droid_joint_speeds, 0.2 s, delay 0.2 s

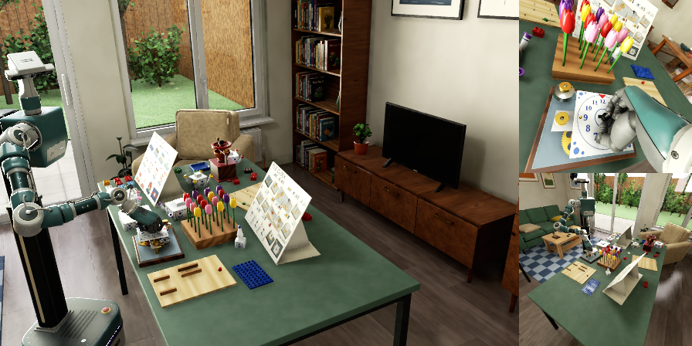R joints 36 42 -58 104 29 -59 55, 542 -83 845, -2 18 -98, 99 10 0, 11, tips 17 28 106, 17 66 108, 6 43 72, -10 42 63, -21 39 58. Torso joints 752. Base. Camera 1319 -1647 1787, -18 91 -38, 98 18 -4

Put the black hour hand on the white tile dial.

[0.01, 0.00, 0.00, 0.02, 0.00, -0.03, 0.01, 0.95, 0.007, 0.027, 0.002, 0.006, -0.025, -0.002, 0.000, 0.000, 0.000, 0.000, 0.000, 0.000, 0.000, 0.000, 0.000, 0.000, 0.000, 0.000, 0.00]
